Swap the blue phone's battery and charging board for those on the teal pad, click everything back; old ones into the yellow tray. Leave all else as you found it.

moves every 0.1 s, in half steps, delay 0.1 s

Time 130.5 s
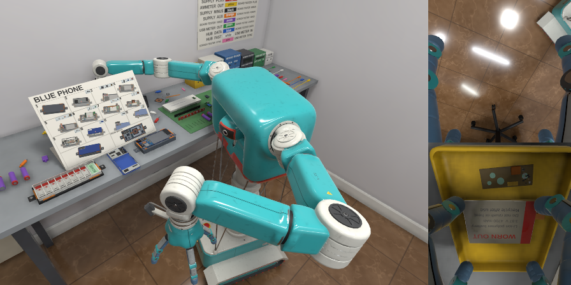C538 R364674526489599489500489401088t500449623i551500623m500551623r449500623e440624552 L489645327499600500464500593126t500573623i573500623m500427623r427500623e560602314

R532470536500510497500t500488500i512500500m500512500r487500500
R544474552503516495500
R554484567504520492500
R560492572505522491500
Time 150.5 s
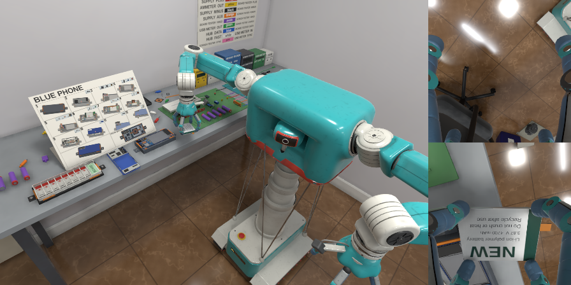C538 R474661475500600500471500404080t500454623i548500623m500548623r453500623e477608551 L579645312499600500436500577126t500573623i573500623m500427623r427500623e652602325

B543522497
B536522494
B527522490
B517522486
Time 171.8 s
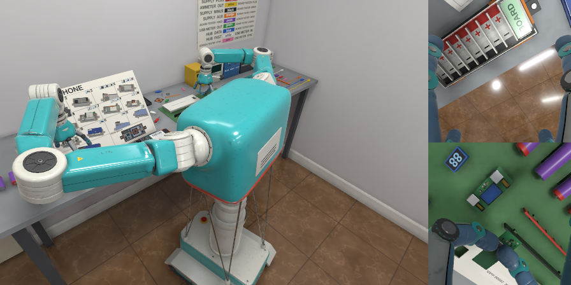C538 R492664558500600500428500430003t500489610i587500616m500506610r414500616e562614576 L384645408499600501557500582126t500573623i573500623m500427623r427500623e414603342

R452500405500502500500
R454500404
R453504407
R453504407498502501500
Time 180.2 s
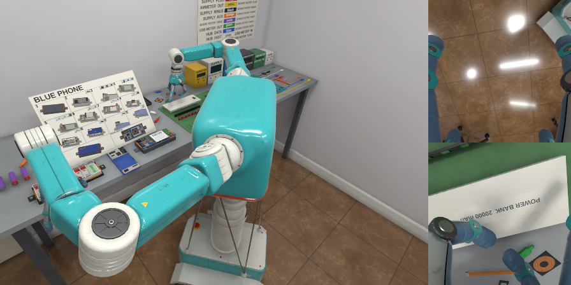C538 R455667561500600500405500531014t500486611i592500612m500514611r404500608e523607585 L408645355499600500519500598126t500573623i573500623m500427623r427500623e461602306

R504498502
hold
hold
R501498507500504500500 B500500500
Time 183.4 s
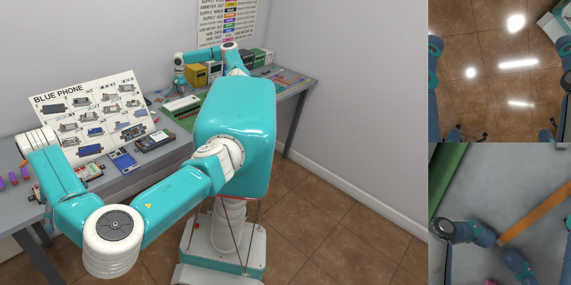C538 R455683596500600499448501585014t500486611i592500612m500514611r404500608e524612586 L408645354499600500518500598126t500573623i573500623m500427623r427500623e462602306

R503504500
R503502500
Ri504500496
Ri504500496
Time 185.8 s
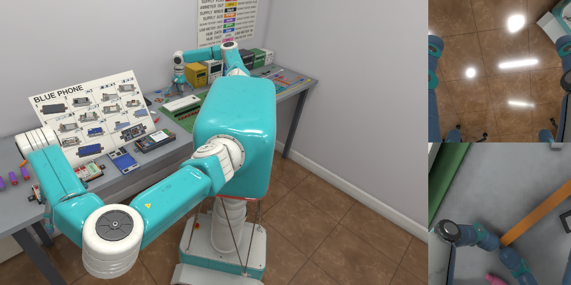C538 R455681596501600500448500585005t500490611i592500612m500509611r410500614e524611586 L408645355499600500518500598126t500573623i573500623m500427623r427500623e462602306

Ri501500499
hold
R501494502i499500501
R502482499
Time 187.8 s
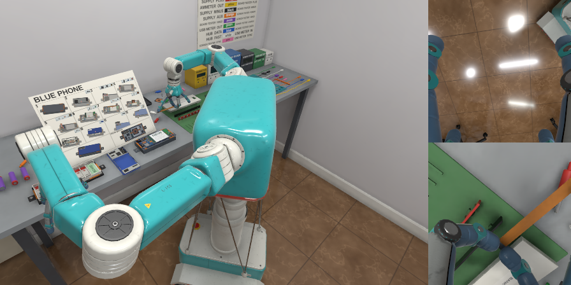C538 R456666526499600500437500578005t500490611i588500614m500509611r412500614e503616581 L408645355499600500518500598126t500573623i573500623m500427623r427500623e462602306

R492498391499494498500
R491500392500494500500
R489504396498494501500
R488512412498494501500
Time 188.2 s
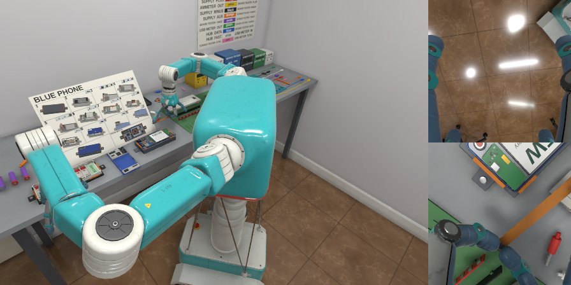C538 R455667505500600499434500575005t500490611i588500614m500509611r412500614e481623569 L408645355499600500518500598126t500573623i573500623m500427623r427500623e462602306

R489522432
R495528458
R499526483
R500514497
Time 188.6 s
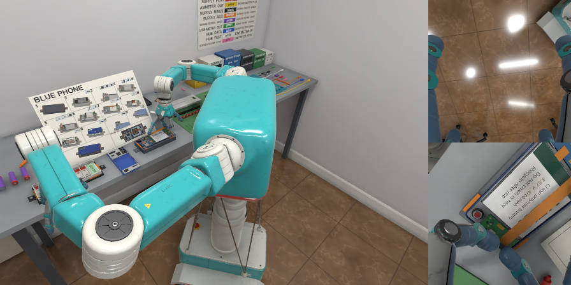C538 R452671487499600499432500573005t500490611i588500614m500509611r412500614e470628557 L408645354499600500518500598126t500573623i573500623m500427623r427500623e462602306

R501504502
hold
hold
R501504502
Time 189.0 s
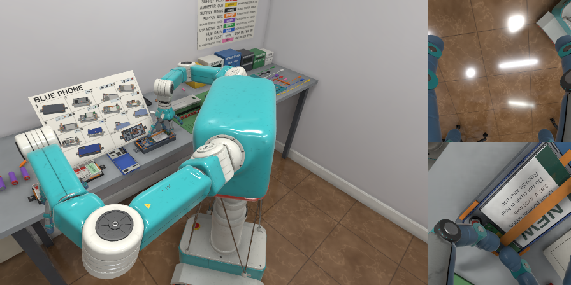C538 R452674487499600499432500573005t500490611i588500614m500509611r412500614e470630557 L408645355499600500518500598126t500573623i573500623m500427623r427500623e462602306

R501510502
R501512502
R501510502501500502500
R501508502
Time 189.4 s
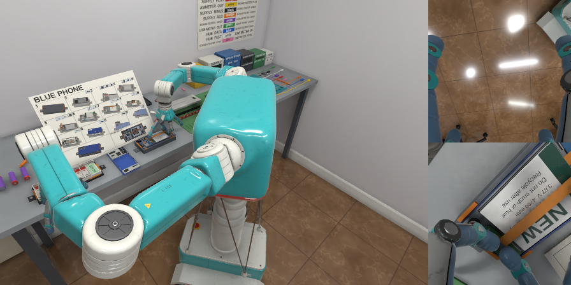C538 R452676487499600499432500573005t500490611i588500614m500509611r412500614e470631557 L408645355499600500518500598126t500573623i573500623m500427623r427500623e462602306

R501506502
R501506502
R503506500
R502506499502500499500i501500500m500498499
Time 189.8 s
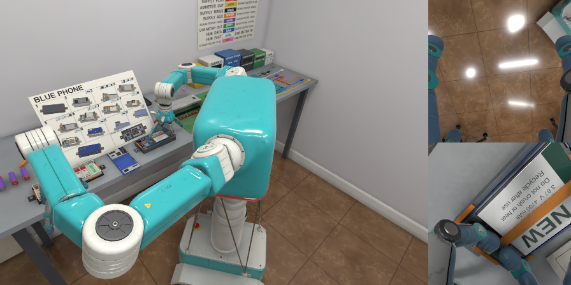C538 R452678487498600499432500573005t500491611i588500614m500509611r412500614e471632557 L408645355499600500518500598126t500573623i573500623m500427623r427500623e462602306

R502508499
R501510502
R501512502i498500502
hold
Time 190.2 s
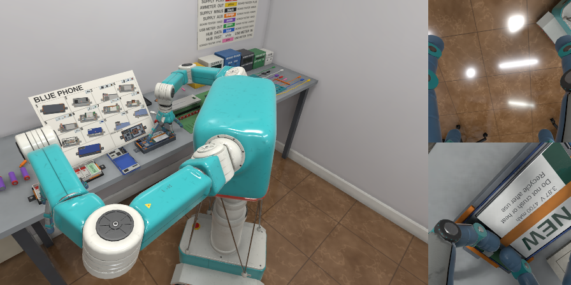C538 R452678487498600499432499573005t500491610i590500613m500509611r412500614e471632557 L408645355499600500518500598126t500573623i573500623m500427623r427500623e462602306

hold
R504508499t500501500i499500501m500499500
R506504498t500499500i500500499m500499500
R506504495t500498500m500501500
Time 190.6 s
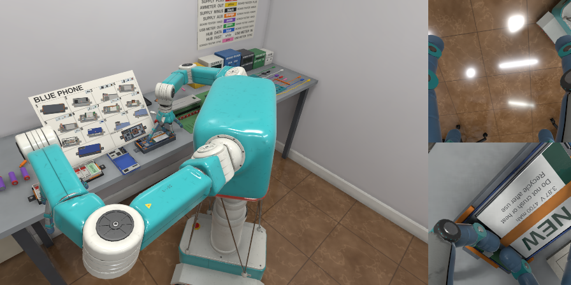C538 R452678487497600499432499573005t500491610i590500614m500510610r412500614e471632557 L408645354499600500518500598126t500573623i573500623m500427623r427500623e462602306

R508502494t500496500m500503500
R508494494t500495500i499500501m500504500
R505484496i501500500
R500474500502500496500t500498500m500502500
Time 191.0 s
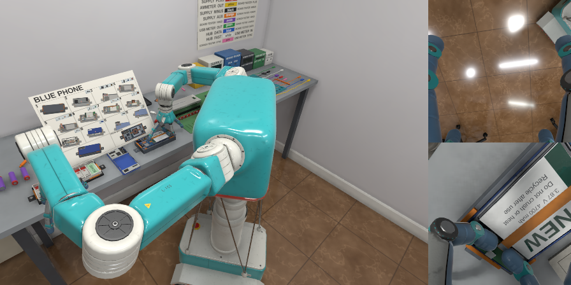C538 R452678487498600499432499574012t500487610i591500612m500513611r412500614e471632557 L408645355499600500518500598126t500573623i573500623m500427623r427500623e462602306

R498468504r498500499
R498466504502500496500t500499501i503500498r495500497
R498468504i503500497r494500496
R498480501i503500497r495500496
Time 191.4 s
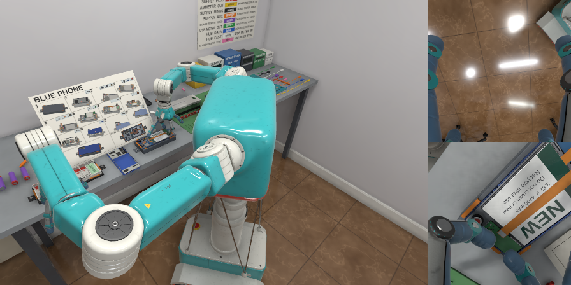C538 R452673487500600500432500574016t500485610i592500612m500515610r410500614e469629556 L408645355499600500518500598126t500573623i573500623m500427623r427500623e462602306

Ri502500498m500501501
Ri502500498r498500498
hold
R503496500t500496500i501500499m500505500
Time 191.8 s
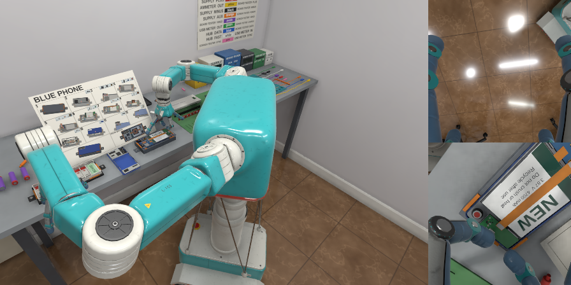C538 R452670488501600501432500574017t500485611i595500609m500515611r405500610e469627556 L408645355499600500518500598126t500573623i573500623m500427623r427500623e462602306

R503488507t500494501m500506500r498500498
R506478521500502500500r497500497
R512480547500506500500t500497500
R516488574500508500500
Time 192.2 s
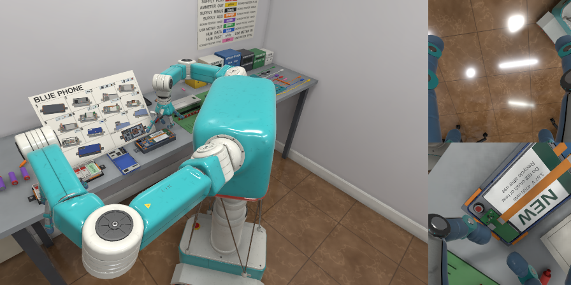C538 R452669489501600501432501574025t500481611i596500608m500519611r406500611e470626558 L408645355499600500518500598126t500573623i573500623m500427623r427500623e462602306

R518492596500510500500
R513492605500512500500
R507492607500514500500
R502494608501514502500e594466553
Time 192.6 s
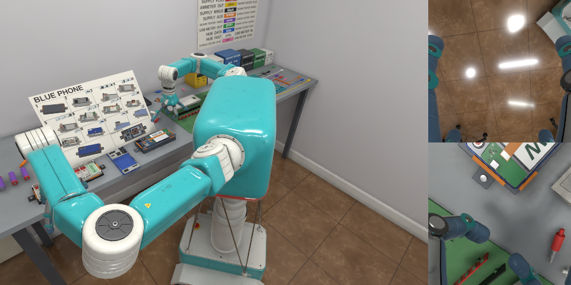C538 R455666509501600500438501579029t500479611i596500608m500521611r406500610e486622572 L408645355499600500518500598126t500573623i573500623m500427623r427500623e462602306

R497498608501514502500e591460543
R489498608500514500500e582468532
R482500609500514500500e565474520
R478502607500514500500
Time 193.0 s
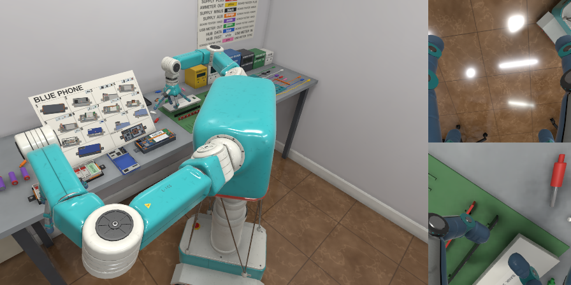C538 R454666532501600500447500585029t500479611i596500608m500521611r406500610e506615582 L408645355499600500518500598126t500573623i573500623m500427623r427500623e462602306

R474502605501514502500
R473500604501514502500
R470502603503514500500
R467502603503512500500
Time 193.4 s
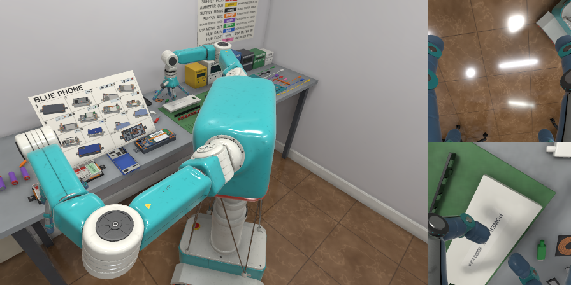C538 R449667555501600500456501590029t500479611i596500608m500521611r406500610e514611584 L408645355499600500518500598126t500573623i573500623m500427623r427500623e462603306

R469506602500512500500
R472510602500512500500
R472516599501510502500
R473524594501510502500
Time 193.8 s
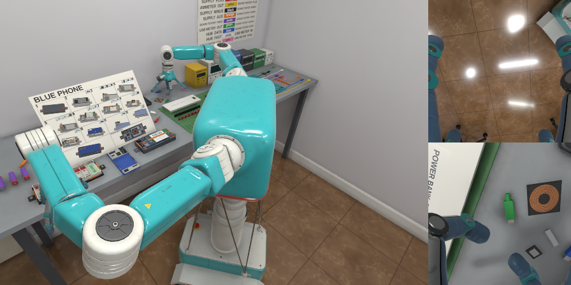C538 R442668575501600500464501593029t500479611i596500608m500521611r406500610e513613584 L408645355499600500518500598126t500573623i573500623m500427623r427500623e462603306

R479536579501508502500
R485542555501506502500
R494538531
R499530511
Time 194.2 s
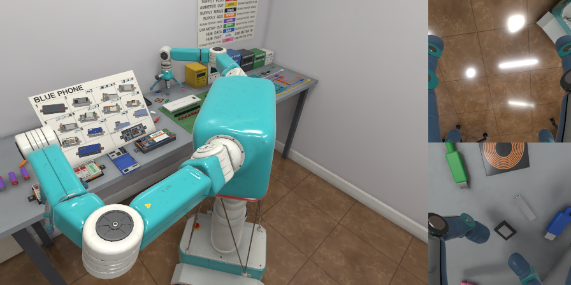C538 R437676594500600500471500596029t500479611i596500608m500521611r406500610e508619583 L408645355499600500518500598126t500573623i573500623m500427623r427500623e462603306

R501516502
hold
hold
hold
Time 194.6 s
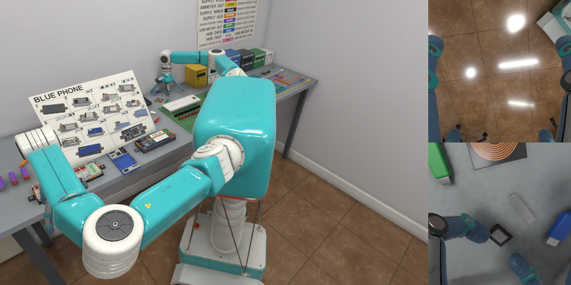C538 R436681596500600500471500596029t500479611i596500608m500521611r406500610e507621583 L408645355499600500518500598126t500573623i573500623m500427623r427500623e462603306

R500504500
R500510500
R500512500
R500510500
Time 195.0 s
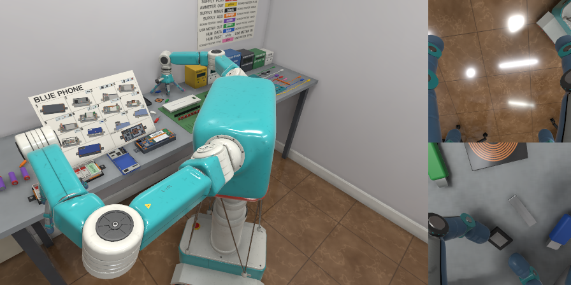C538 R436682596500600500471500596029t500479611i596500608m500521611r406500610e507621582 L408645355499600500518500598126t500573623i573500623m500427623r427500623e462603306

R502508499
R502506499
R502504499
R500504500
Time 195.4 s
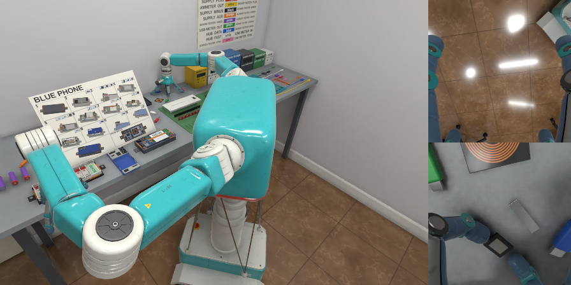C538 R436684596500600500471500596029t500479611i596500608m500521611r406500610e507623582 L408645355499600500518500598126t500573623i573500623m500427623r427500623e462603306

hold
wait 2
Rt500505500m500495500r498500498
hold
hold
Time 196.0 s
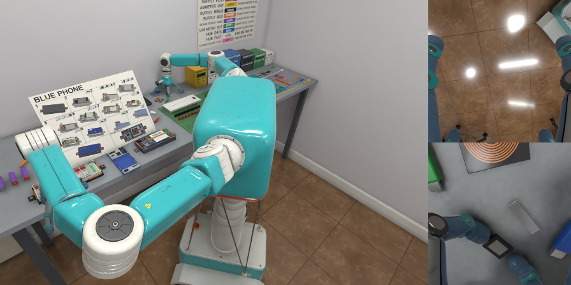C538 R436685596500600500471500596028t500479611i596500608m500520611r406500610e507623582 L408645354499600500518500598126t500573623i573500623m500427623r427500623e462603306

Rt500503501m500496501
R503500500t500503501m500496501
Rt500499500m500499500
Rt500501498i499500501m500496497r499500499
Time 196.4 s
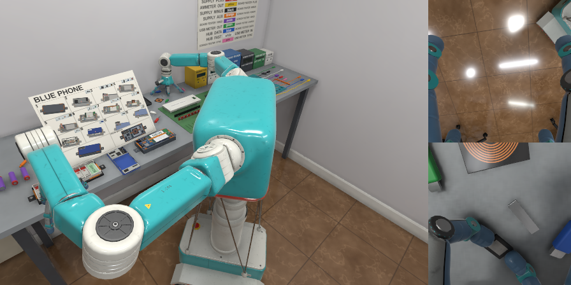C538 R436685596500600500471500596019t500484611i596500608m500516612r406500611e507623582 L408645354499600500518500598126t500573623i573500623m500427623r427500623e462603306

Rt500502497i497500503m500495496r502500502
R502500499t500504498i496500504m500494497r504500503
R502496499i495500504m500495498r505500504
R502490499i495500504r506500504
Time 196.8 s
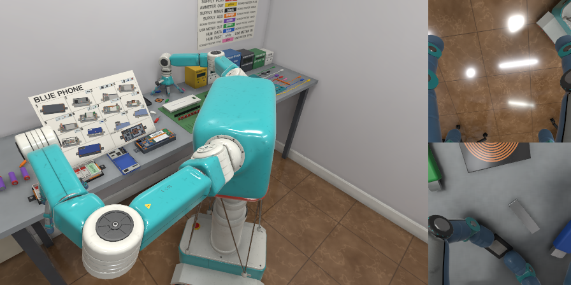C538 R436685596500600500471500596018t500484610i594500610m500515610r407500611e507623582 L408645354499600500518500598126t500573623i573500623m500427623r427500623e462603306

R502484499500500500500i495500504r505500504
R500480500i495500504r505500504
R500476500t500503498i494500504r506500504
R501480502i494500504r502500502
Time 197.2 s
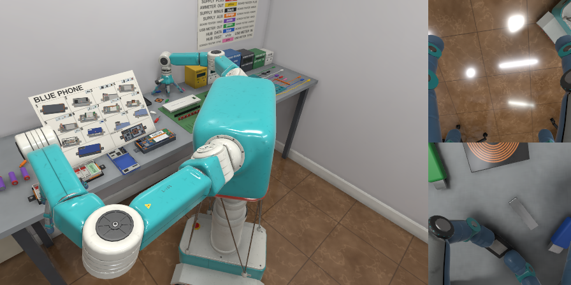C538 R436683596500600500471500596018t500484611i589500614m500516611r411500615e507622582 L408645355499600500518500598126t500573623i573500623m500427623r427500623e462603306

R503488500
Ri496500502r501500500
hold
hold
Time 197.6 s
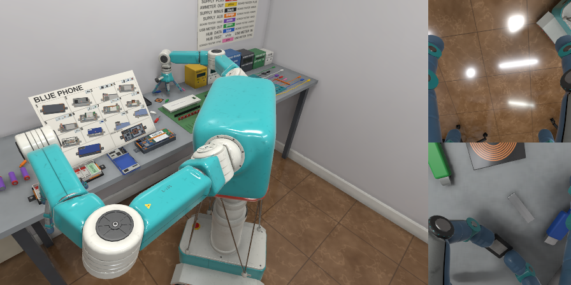C538 R436680596500600500471500596018t500484611i584500618m500515611r415500617e507621582 L408645355499600500518500598126t500573623i573500623m500427623r427500623e462603306

R500482497t500502499i499500501r502500501
R502466490i501500500m500496498e501478502
R509452470500498500500t500501499i503500498m500497498r499500500
R516448443498494501500t500501499i504500497r497500498
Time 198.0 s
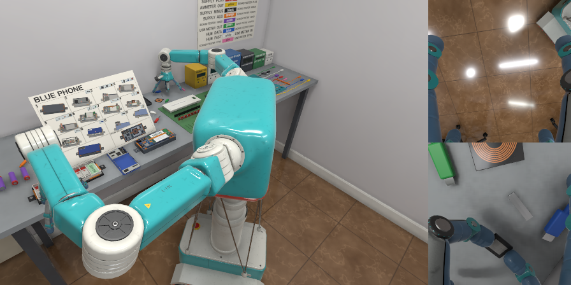C538 R436677595500600500471500596018t500484611i581500619m500515611r417500618e507619583 L408645355499600500518500598126t500573623i573500623m500427623r427500623e462602306

R523458420498492501500i505500497m500498499r496500497
R529468405498490501500i505500497r496500497
R532478400498490501500i504500497m500499499r496500497
R534486398498490501500i503500498r496500498
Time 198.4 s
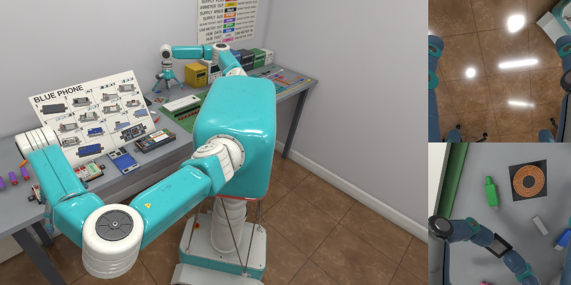C538 R441668579499600500466500594018t500484611i587500616m500515611r414500616e513613584 L408645355499600500518500598126t500573623i573500623m500427623r427500623e462602306

R534490398498488501500i503500498r497500498
R534492398497486500500
R533496397496486501500i501500499m500499500r497500498
R531496395497486503500
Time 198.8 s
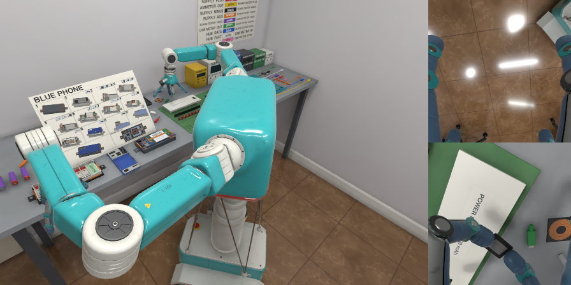C538 R448666557499600499457500590018t500484611i590500614m500515611r411500614e516611584 L408645355499600500518500598126t500573623i573500623m500427623r427500623e462602306

R530496397497486503500i501500499
R527496396498486501500
R520498394498486501500m500498499e441520484
R513498392497484503500
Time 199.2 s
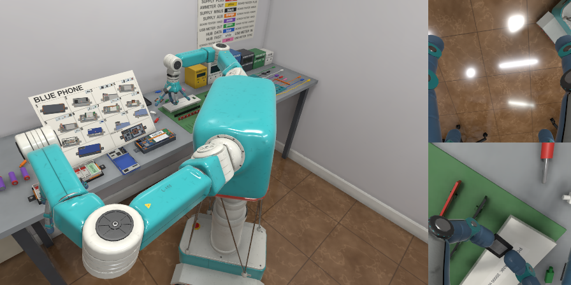C538 R454666535497600498448500585018t500484610i591500613m500516611r409500613e510614583 L408645355499600500518500598126t500573623i573500623m500427623r427500623e462602306

R503500392497484503500
R495502394498486501500t500501500
R485504394498486501500
R478508399498488501500
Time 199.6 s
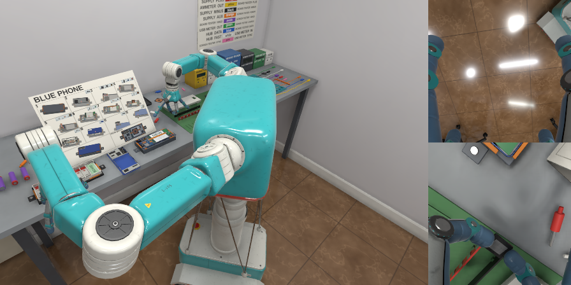C538 R455667511496600496439500579018t500484611i591500613m500515611r408500613e492621576 L408645355499600500518500598126t500573623i573500623m500427623r427500623e462602306

R476516416498490501500
R480526437500492503500
R488530463
R496528485
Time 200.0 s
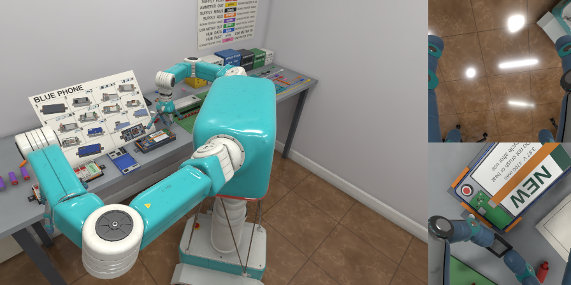C538 R450671493495600496433500574018t500484611i591500613m500515611r408500613e475627563 L408645354499600500518500598126t500573623i573500623m500427623r427500623e462602306

R502516499
hold
hold
hold
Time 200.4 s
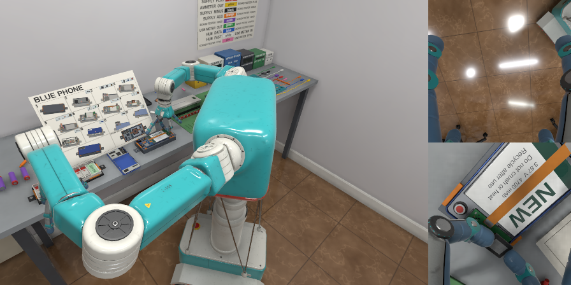C538 R449675492495600495432500574018t500484611i591500613m500515611r408500613e475630562 L408645354499600500518500598126t500573623i573500623m500427623r427500623e462602306

R500500500
R500504500
R502506499
R503504500
R501504502
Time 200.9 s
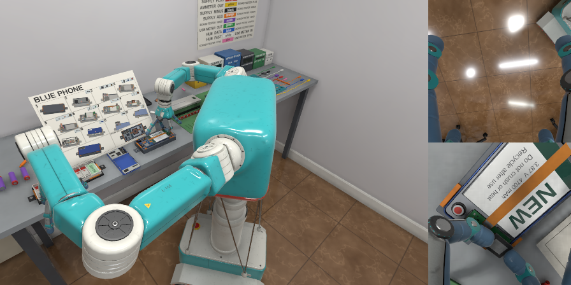C538 R449676492495600495432500574018t500484611i591500613m500515611r408500613e475631562 L408645355499600500518500598126t500573623i573500623m500427623r427500623e462602306

R501504502
R502504499
R502504499
hold
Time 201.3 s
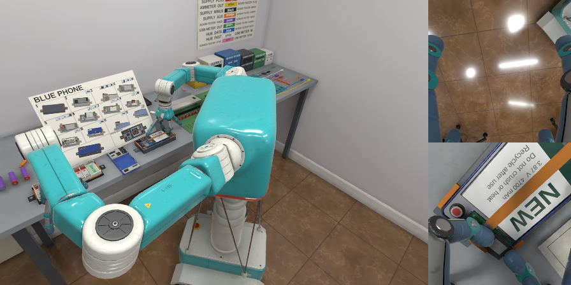C538 R449677492495600495432500574018t500484611i591500613m500515611r408500613e475631562 L408645355499600500518500598126t500573623i573500623m500427623r427500623e462602306

hold
Rm500499500
Rt500501500r499500500
Rt500499500m500501500
Rt500497500m500502500
Rt500496500m500504500r500500501
